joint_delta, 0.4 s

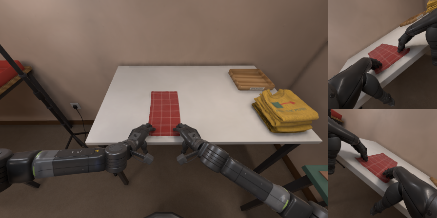R joints 24 37 -50 118 4 -51 54, 454 -71 775, 28 27 -92, 91 24 35, 96, tips 15 -13 123, 21 106 124, 3 106 125, -12 107 121, -28 104 102. L joints 60 44 -94 118 -5 -54 94, 455 66 775, 29 -26 -92, -91 22 -35, 96, tips 15 12 123, 21 -105 124, 4 -107 125, -13 -107 122, -28 -103 103. Torso joints 257. Base. Head 0 42. Camera 110 0 1347, 69 0 -72, 0 -100 0

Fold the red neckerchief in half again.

R404490533493346609544500t500500500i500500500m501498501r500500500l500500500 L413508515498308504567500t500500499i500500500m501503501r500500500l500498500 B500500500 E499500
